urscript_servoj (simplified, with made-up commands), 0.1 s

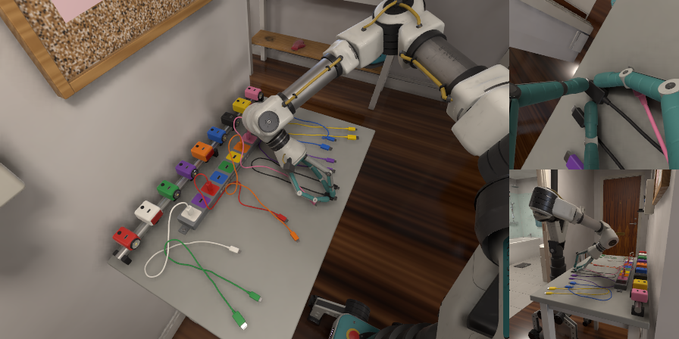R joints 104 53 -118 114 126 -95 55, 323 -261 14, -73 0 -68, 68 0 -73, 18, tips 0 -14 198, 13 -1 197, -18 6 198. Torso joints 276. Base. Camera 277 201 681, 32 -53 -79, -88 -47 -4
servoj([1.8203, 0.9206, -2.0591, 1.9880, 2.1928, -1.6542, 0.9573])
rq_move(228)
set_thumb([0.000, -0.014, 0.198])
set_index([0.013, -0.001, 0.197])
set_middle([-0.018, 0.006, 0.198])
set_torso([0.276])
set_base([0.000, 0.000, 0.0000])

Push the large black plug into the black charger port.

servoj([1.8178, 0.9175, -2.0603, 1.9849, 2.1920, -1.6535, 0.9578])
rq_move(192)
set_thumb([0.000, -0.022, 0.199])
set_index([0.024, 0.015, 0.199])
set_middle([-0.029, 0.018, 0.199])
